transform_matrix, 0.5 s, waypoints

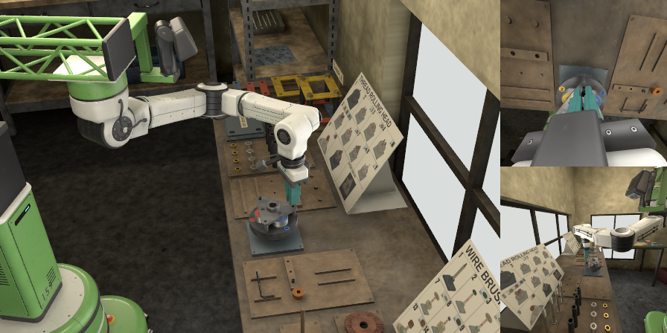R 787 108 939, 0 0 -100, 56 -83 0, 9. Base. Camera 944 -1156 1962, -17 80 -58, 98 18 -5
matrix: 0.826 0.564 -0.002 0.787 0.564 -0.826 0.001 0.108 -0.002 -0.002 -1.000 0.939; gripper: 0.009
base: 0.000 0.000 0.000

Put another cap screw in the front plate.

matrix: 0.826 0.564 -0.002 0.787 0.564 -0.826 0.001 0.108 -0.002 -0.002 -1.000 0.929; gripper: 0.000
